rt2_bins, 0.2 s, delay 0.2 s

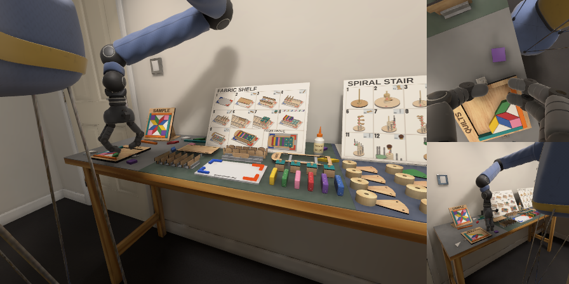R 503 -36 42, -2 2 -100, -69 73 3, 34, tips 0 -29 159, 15 27 161, -15 27 160. Camera -227 -426 254, 96 4 -26, 2 -100 -5

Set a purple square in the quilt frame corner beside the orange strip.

0 120 121 117 127 128 136 198 128 128 128 128 128 128 128 128 128
